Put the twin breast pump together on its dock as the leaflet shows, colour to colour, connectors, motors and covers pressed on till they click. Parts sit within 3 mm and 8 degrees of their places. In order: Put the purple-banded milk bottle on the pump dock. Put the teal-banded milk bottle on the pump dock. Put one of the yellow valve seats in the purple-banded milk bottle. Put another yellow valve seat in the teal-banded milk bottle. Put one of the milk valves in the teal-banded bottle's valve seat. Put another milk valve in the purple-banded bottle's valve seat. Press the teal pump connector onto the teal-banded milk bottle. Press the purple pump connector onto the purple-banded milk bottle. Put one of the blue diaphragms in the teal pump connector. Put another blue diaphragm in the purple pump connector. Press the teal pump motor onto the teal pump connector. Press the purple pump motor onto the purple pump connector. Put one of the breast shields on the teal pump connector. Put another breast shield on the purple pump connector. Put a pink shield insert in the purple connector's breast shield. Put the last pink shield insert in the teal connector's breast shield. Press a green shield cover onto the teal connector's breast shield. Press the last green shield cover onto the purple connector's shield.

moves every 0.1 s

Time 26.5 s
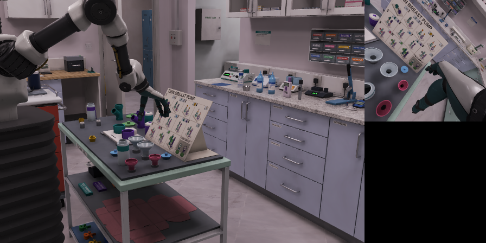C515 R465592611500600500575500566096t515488623i521606624m504606625r487607622l472604602e433485540

R498498500
hold
Ri501500500r500489501l500498501
Ri502500500m501500500r500458494l502476507
Rm502500500r502436467l506446496
Rm502500500r503448447l507438468
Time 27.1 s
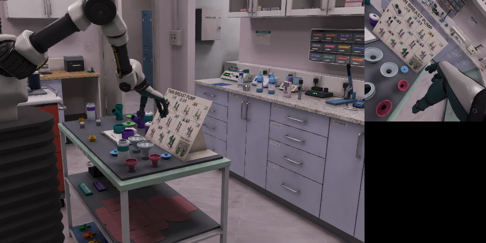C515 R465591611500600500575500566096t515488623i523605624m505606625r488564614l474578609e433485540

Ri501500500r502475456l504461454
Rl502488462
Rl500500484
Rr500501495l501500495
